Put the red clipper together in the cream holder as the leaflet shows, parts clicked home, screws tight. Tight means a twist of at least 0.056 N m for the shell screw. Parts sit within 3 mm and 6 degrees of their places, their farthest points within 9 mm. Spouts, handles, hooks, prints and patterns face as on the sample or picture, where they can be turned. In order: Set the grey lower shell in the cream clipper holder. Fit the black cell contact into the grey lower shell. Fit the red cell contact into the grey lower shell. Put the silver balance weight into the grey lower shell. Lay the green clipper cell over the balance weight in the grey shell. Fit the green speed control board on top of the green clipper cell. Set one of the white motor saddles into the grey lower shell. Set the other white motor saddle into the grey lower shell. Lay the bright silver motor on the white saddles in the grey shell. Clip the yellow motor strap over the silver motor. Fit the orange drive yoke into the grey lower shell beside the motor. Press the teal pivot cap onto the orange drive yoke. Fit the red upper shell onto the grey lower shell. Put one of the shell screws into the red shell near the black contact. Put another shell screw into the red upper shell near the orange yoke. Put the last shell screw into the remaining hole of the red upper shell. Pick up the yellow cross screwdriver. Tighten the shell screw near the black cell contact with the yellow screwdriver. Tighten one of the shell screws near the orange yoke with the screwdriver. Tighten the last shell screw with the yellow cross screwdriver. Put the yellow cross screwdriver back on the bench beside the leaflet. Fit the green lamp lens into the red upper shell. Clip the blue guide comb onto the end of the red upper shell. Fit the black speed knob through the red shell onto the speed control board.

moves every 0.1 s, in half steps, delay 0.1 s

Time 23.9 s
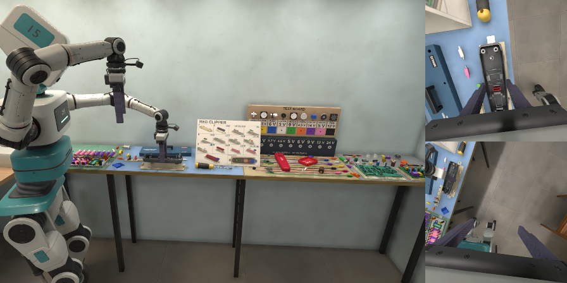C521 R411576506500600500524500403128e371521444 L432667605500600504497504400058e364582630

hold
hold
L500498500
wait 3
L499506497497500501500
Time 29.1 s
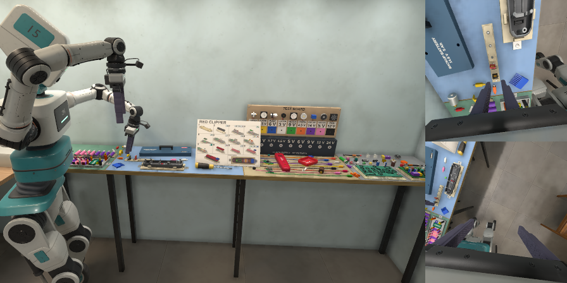C521 R411576506500600500524500403128e371522444 L374666626474597500497500400029e327579658

L500500500
hold
L500502500
hold
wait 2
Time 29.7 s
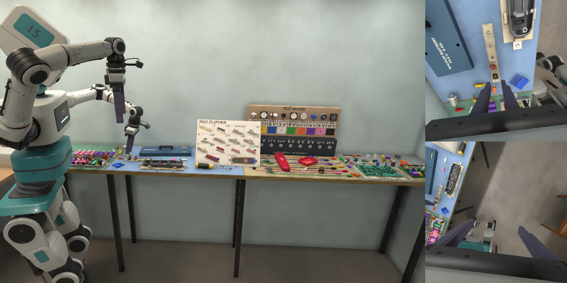C521 R411576506500600500524500403128e371522444 L374666626474597500497500400029e327579658

L500512500500504500500
L500524500500506500500
L500528500500504500500
L502524501
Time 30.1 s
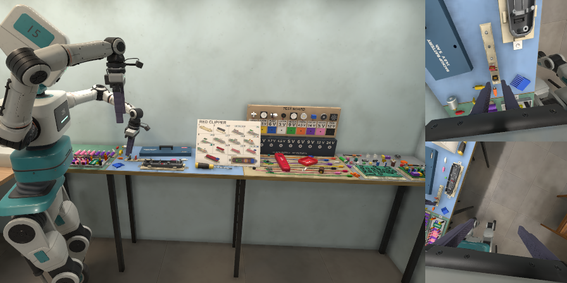C521 R411576506500600500524500403128e371522444 L374669626474597501494500400029e328580658

L500516500
L500506500
hold
L500498500500502500470
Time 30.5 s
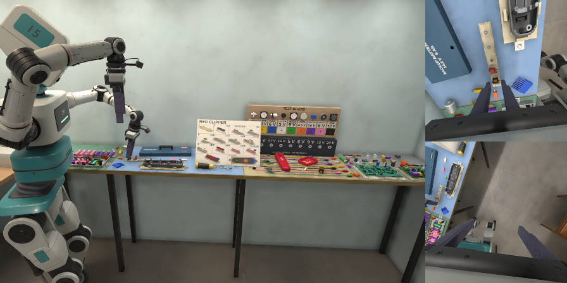C521 R411576506500600500524500403128e371522444 L374672626474597501494500400029e328582658

hold
hold
L500500500
hold
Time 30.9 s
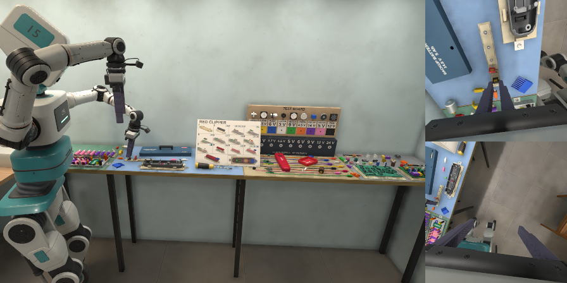C521 R411576506500600500524500403128e371522444 L374672626474597502493500400016e328582658

hold
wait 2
L500486500
L500470500
L500448500
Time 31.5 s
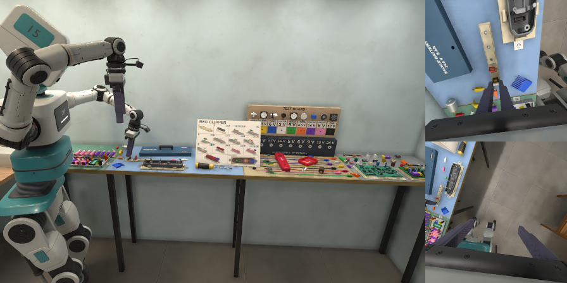C521 R411576506500600500524500403128e371522444 L374670626474597502493500400016e328581658

L504432498
L524434485500498500500e518468491
L549448470e549470477
L575470456502498501500e579484461
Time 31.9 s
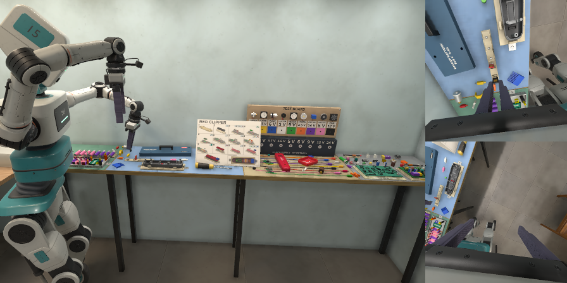C521 R411576506500600500524500403128e371522444 L378656624475597501494500400016e328576658

L593490444500498500500
L598500440500496500500
L594504442
L574512453499498497500
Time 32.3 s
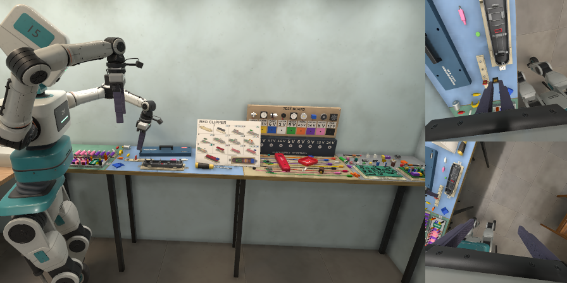C521 R411576506500600500524500403128e371521444 L398654612473596501496500400016e347575647

L552524469499498497500
L533532483
L516536491
L507534497
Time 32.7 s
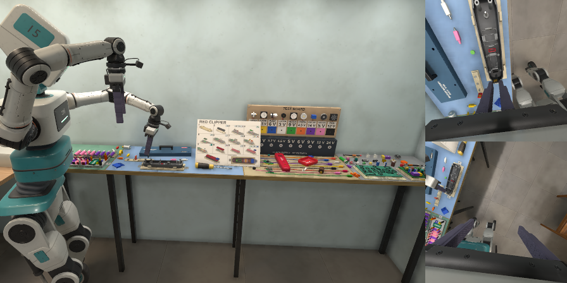C521 R411576506500600500524500403128e371521444 L407658606473596501497500400016e358578637

L503528499
L502516501
L500506500
hold
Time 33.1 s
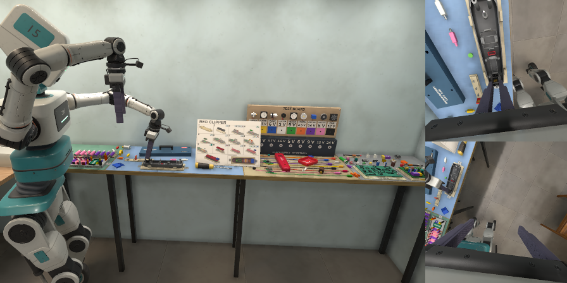C521 R411576506500600500524500403128e371521444 L408664606474597501497500400016e359581636

hold
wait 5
L499510502
L497518501e499502502
L497520501e500502500
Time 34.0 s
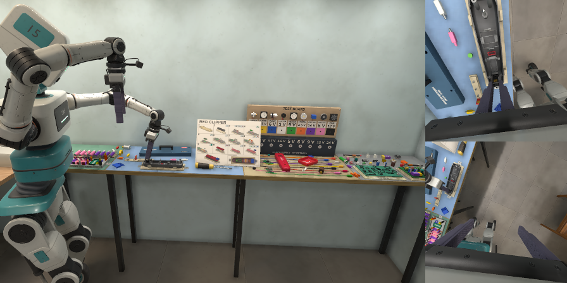C521 R411576506500600500524500403128e371521444 L408665606474597501497500400016e359582636

L498520499
L500520500
L500518500
L499512502
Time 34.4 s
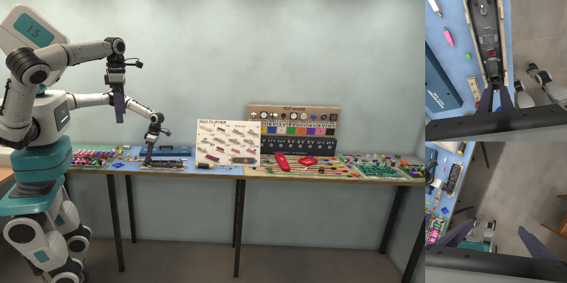C521 R411576506500600500524500403128e371521444 L408669606474597500497500400016e360583635

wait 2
L499510502
L499512502
L499514502
hold
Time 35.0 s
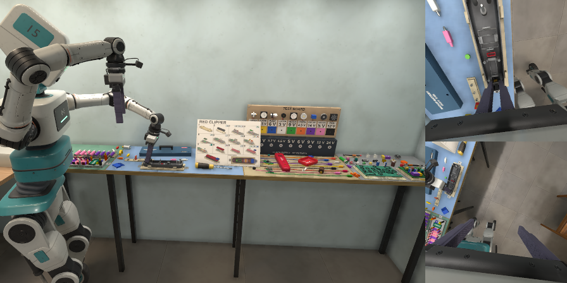C521 R411576506500600500524500403128e371521444 L408670606474597500497500400016e360584635

hold
L499508502
L499502502501500498510
L500502500501500498505
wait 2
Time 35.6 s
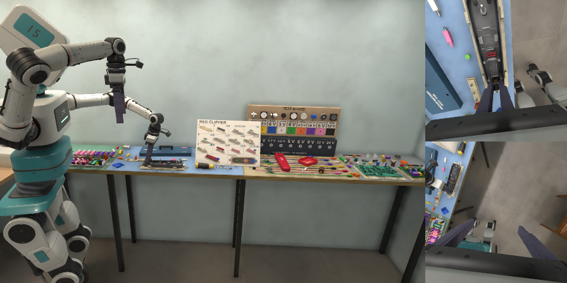C521 R411576506500600500524500403128e371522444 L408670606475597500497500400016e359584636

hold
hold
hold
hold
L502496501
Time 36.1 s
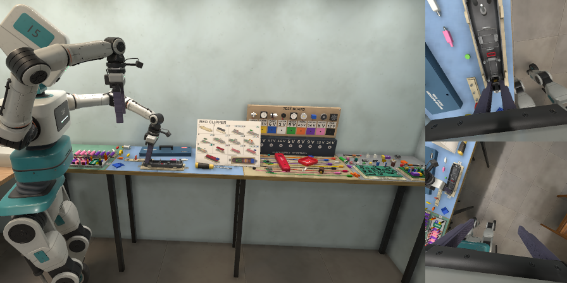C521 R411576506500600500524500403128e371521444 L408670606475597501497500400021e360584636

L502484501
L499468502500500500508
L490454508499500497500
L478448522500500493500
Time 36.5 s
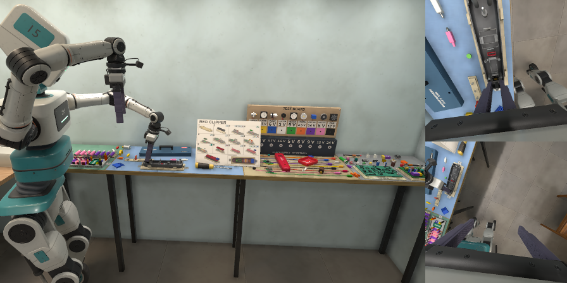C521 R411576506500600500524500403128e371521444 L408667606475597501497500400021e359582636

L455466547500500486500e427466567
L431490567498500477500
L422502573498500474500
L428504568498500477500
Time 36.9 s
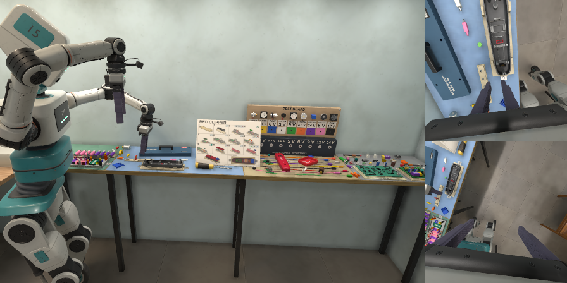C521 R411576506500600500524500403128e371522444 L401659613484599501497500400029e343576650

L449514548500500486500
L471526526500500493500
L488532511499500497500
L497530505
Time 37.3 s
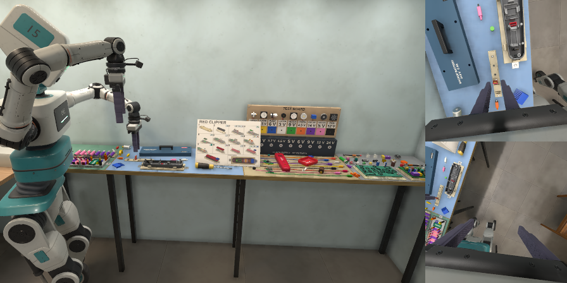C521 R411576506500600500524500403128e371522444 L387662626500600500497500400029e322579660

L499518502
L500506500
hold
hold
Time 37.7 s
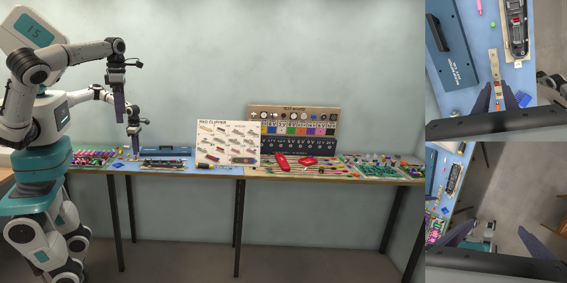C521 R411576506500600500524500403128e371522444 L386667627500600500497500400029e322580660

hold
L498506499500508500500
L498514499500516500500
L500522500500518500500
L501526498500518500500
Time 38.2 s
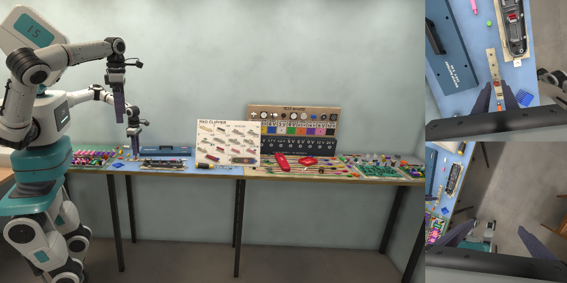C521 R411576506500600500524500403128e371522444 L386669627500600500489500401029e322581660

L501524498500512500500
L500520500
L499512502
hold
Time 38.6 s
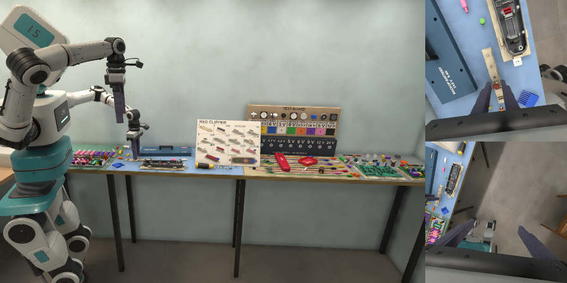C521 R411576506500600500524500403128e371522444 L386674626500600500482500402029e323582660

L500500500
L500500500500500500471
hold
hold
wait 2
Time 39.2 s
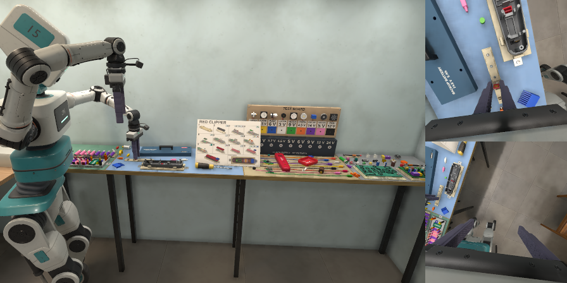C521 R411576506500600500524500403128e371522444 L386674627500600500482500402016e323582660

hold
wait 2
L501486498
L501470498e494484501
L500450500e492474502
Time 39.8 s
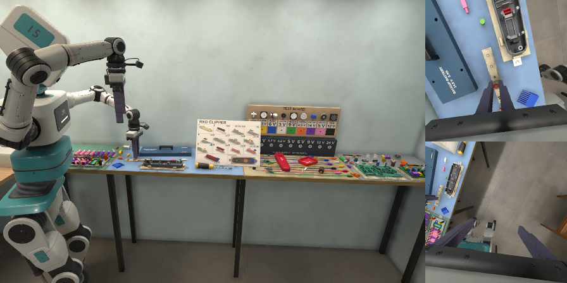C521 R411576506500600500524500403128e371522444 L386673626500600500482500402016e323582660

L503434499e492476502
L521434490502498501500
L546444478502496501500
L572468464500492500500
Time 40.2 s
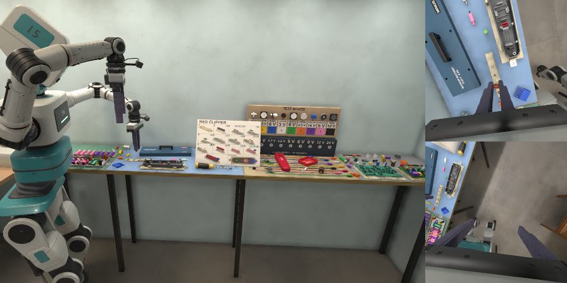C521 R411576506500600500524500403128e371522444 L390658625500600500483500401016e323577660

L593490454500490500500
L601500450500490500500
L603502451498492499500e594498438
L600502451499492497500
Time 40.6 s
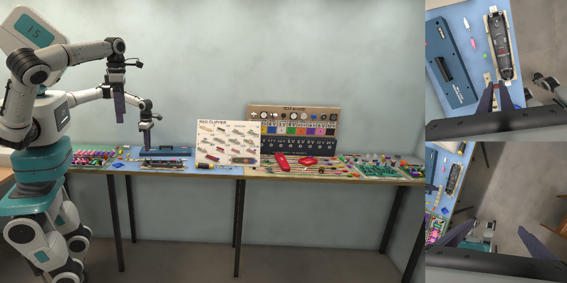C521 R411576506500600500524500403128e371522444 L407656616499600500490500401016e342576651

L592504456501490498500
L571514466501492498500
L549524477
L527534489499498497500
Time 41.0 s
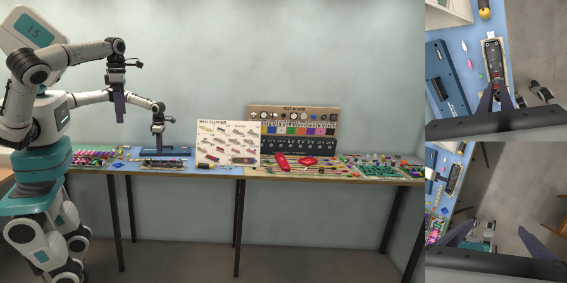C521 R411576506500600500524500403128e371522444 L428658606498600500496500400016e359577636

L515538496
L507534500
L503526499501500498500
L500516500
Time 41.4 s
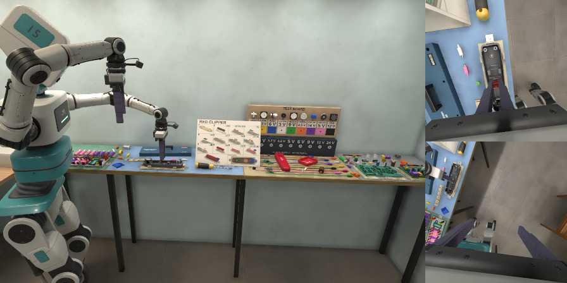C521 R411576506500600500524500403128e371522444 L431665605499600500497500400016e362582632

hold
hold
L499500502
hold
hold
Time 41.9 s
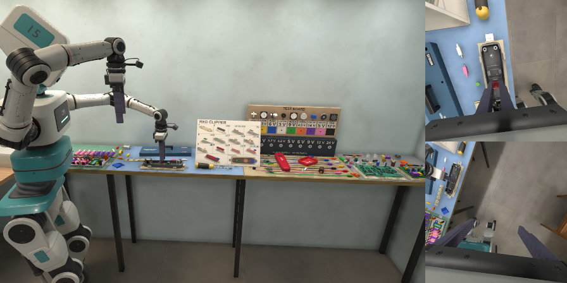C521 R411576506500600500524500403128e371522444 L430666605500600500497500400016e362583632

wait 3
L500508500
L501516498498500499500
L501520498
L502520501
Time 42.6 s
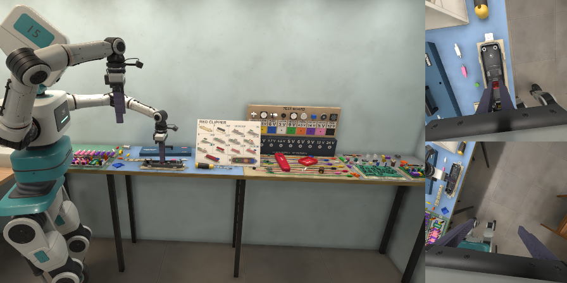C521 R411576506500600500524500403128e371522444 L431669605500600499497499400016e362584632

L500518500e502500497
L500518500e502500497
Le501506498
hold
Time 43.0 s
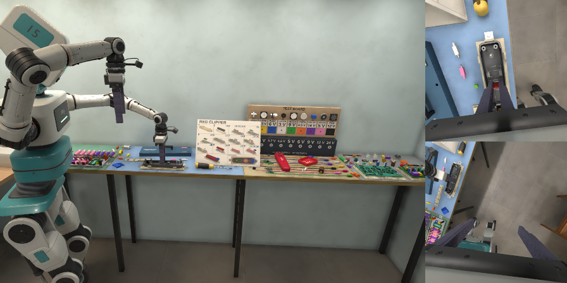C521 R411576506500600500524500403128e371522444 L431672605500600499497499400016e363585631

L500504500
hold
hold
L500508500
L500512500
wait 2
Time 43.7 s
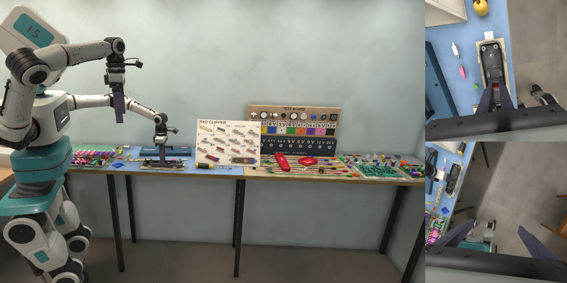C521 R411576506500600500524500403128e371522444 L431672605500600500497500400016e363585631

hold
L500506500
L500502500500500500510
L500500500500500500506
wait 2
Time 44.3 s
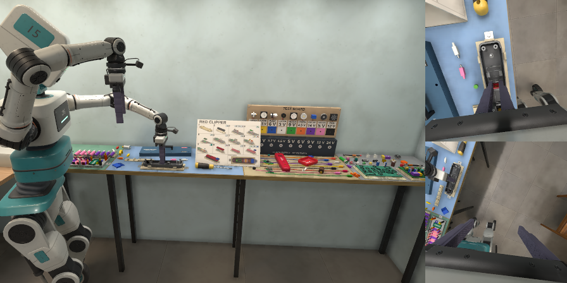C521 R411576506500600500524500403128e371522444 L431672605500600500497500400016e363585631

hold
hold
L500498500
L500488500
L500474500
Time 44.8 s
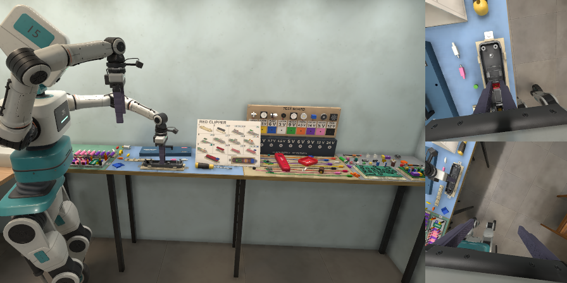C521 R411576506500600500524500403128e371522444 L430672605500600500497500400022e363585631

L502458501
L502450501
L500456500
L498468499
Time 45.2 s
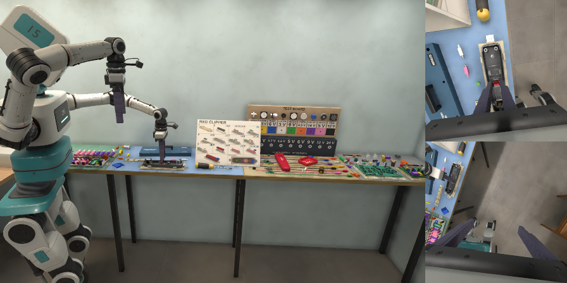C521 R411576506500600500524500403128e371522444 L431664605500600500497500400022e362581632

L498484499
hold
hold
B500500499
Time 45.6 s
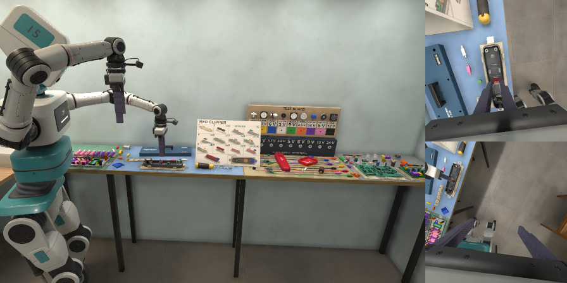C521 R411576506500600500524500403128e371522444 L431659605500600500497500400022e362579633

B500500490
B500500473
R499500497 L502500497 B500500456
R501500496 B500500445
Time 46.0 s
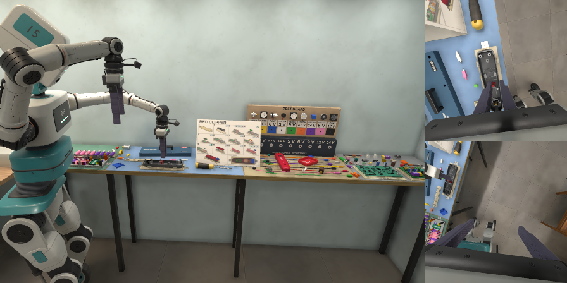C521 R410576503500600500520500402128e368522442 L433659600500600499493499400022e366579631

L501500496 B500500441
B500500444
B500500454
L501500503 B500500470
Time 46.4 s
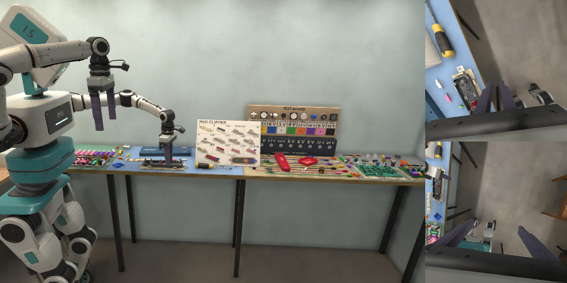C521 R404576482500600500501500400128e352522431 L446659573500600500474500403022e383579617

L499500504 B500500487
R499500504 B502500498
R501500503 L501500503 B506500502
B510500501
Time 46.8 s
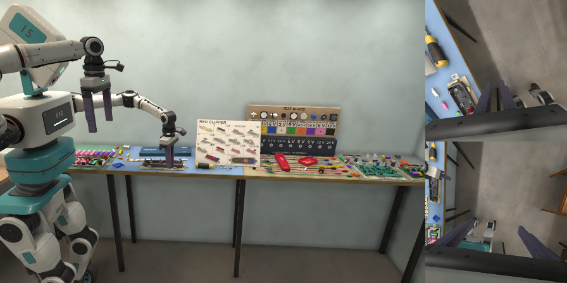C521 R402576478500600500497500400128e347522429 L448659568500600500471500404022e389579613

B515500500
B519500500
B523500500
B527500500
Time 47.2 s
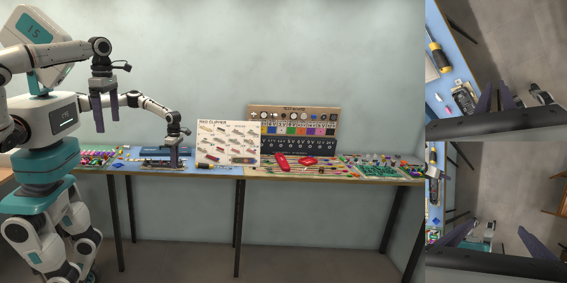C521 R410576478500600500498500400128e354522429 L455659568500600500471500404022e395579613

B531500500
L500502500 B534500500
B538500499
B541500499
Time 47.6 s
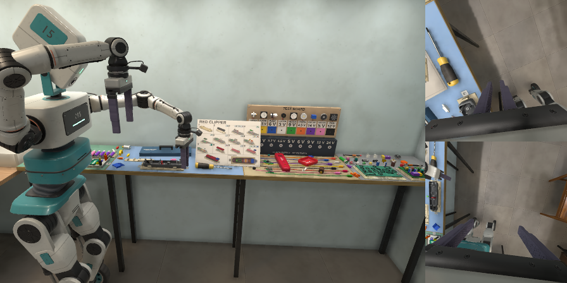C521 R422576478500600500498500400128e367522428 L467659568500600500471500404022e408579613

B545500500
B548500500
B552500500
B555500500
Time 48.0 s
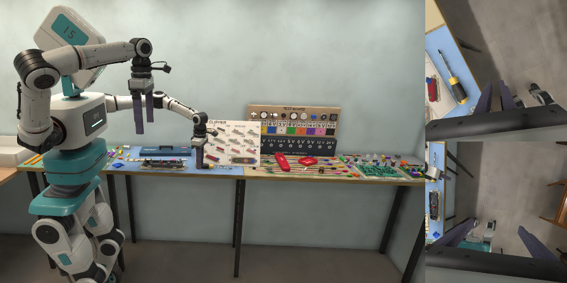C521 R445576477500600500498500400128e387522428 L490659567500600500471500404022e428579612

B557500500
B559500500
B562500500
B565500500
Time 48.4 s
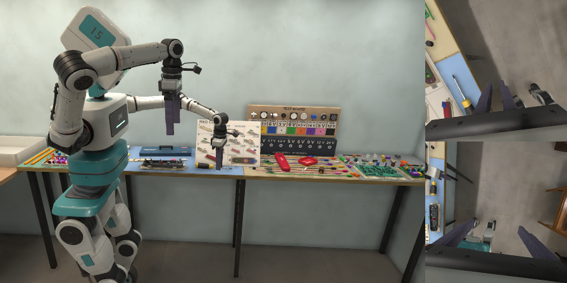C521 R471576476500600500498500400128e412522427 L516659566500600500471500404022e453579612

B567500500
B568500500
B569500499
B571500499
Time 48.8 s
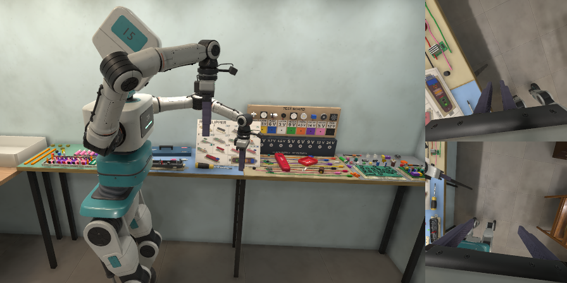C521 R501576476500600500498500400128e442522426 L546659566500600500471500404022e483579611

B572500500
B573500500
B573500500
B574500500
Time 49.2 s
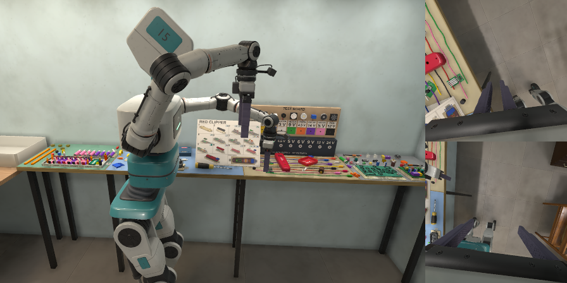C521 R533576475500600500497500400128e474522425 L578659564500600500471500404022e515579610

B574500500
B574500500
B573500500
B573500499
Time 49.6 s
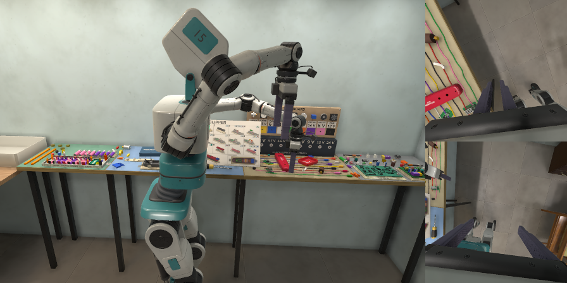C521 R566576474500600500497500400128e507522424 L611660564500600500471500404022e548579609

B572500499
B571500500
B570500500
B568500500
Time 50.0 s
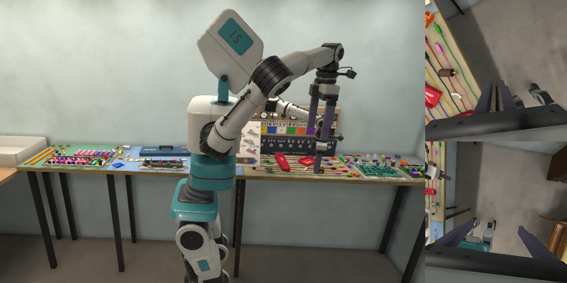C521 R598576472500600500497500400128e539522423 L643660562500600500470500404022e580579608

B566500500
B564500500
B562500500
B560500500
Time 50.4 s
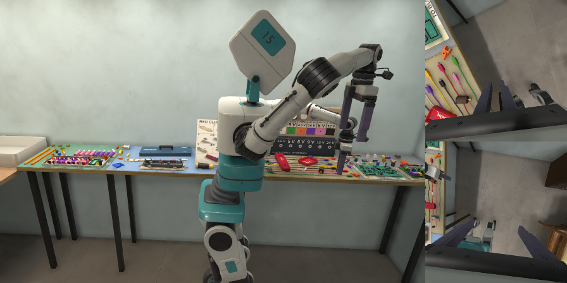C521 R624576472500600500497500400128e568522423 L669660562500600500470500404022e610579607

B558500500
B555500500
B551500499
B548500499
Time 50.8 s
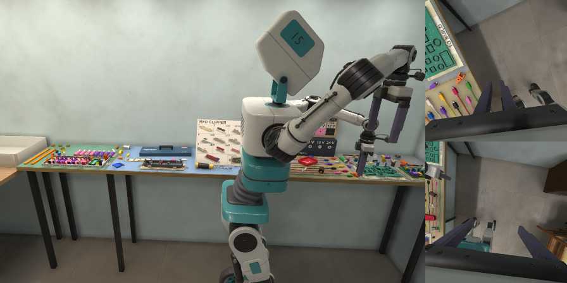C521 R653576471500600500497500400128e594522422 L698660561500600500470500404022e636579606

B545500500
B542500500
B538500500
B534500500
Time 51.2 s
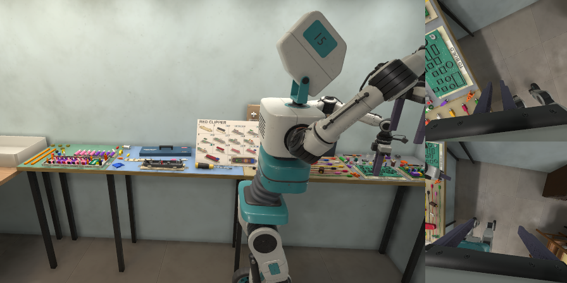C521 R672576470500600500497500400128e615522421 L718660560500600500470500405022e656579605

B531500500
B527500500
B523500500
B519500500
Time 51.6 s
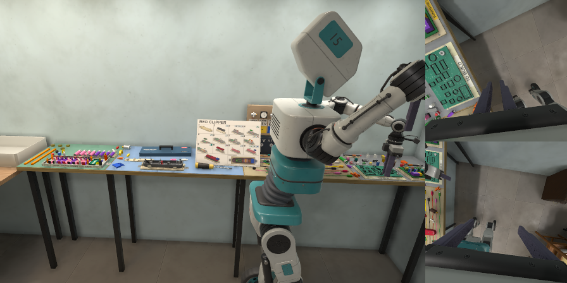C521 R685576470500600500497500400128e629522421 L731660559500600500470500405022e670579605

B514500500
B510500500
B506500500
hold
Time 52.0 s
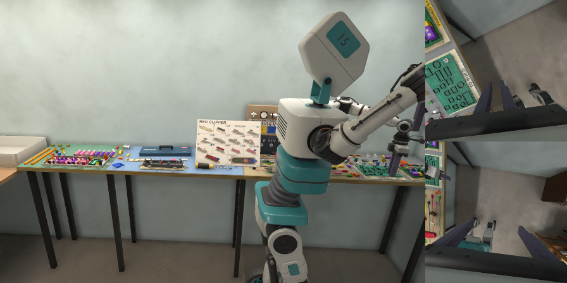C521 R691576469500600500497500400128e635522420 L736660559500600500470500405022e677579605

hold
L499500502500498500503
L498500513500492500500
L496500531500482500500
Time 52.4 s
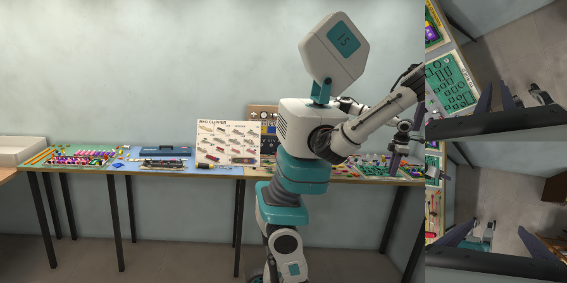C521 R691576469500600500497500400128e636522420 L736659559500600500471500404022e678579605

L492500562500464500500
L488500586500448500500
L486500604500436500500e465494563
L486500611500432500500e461494563
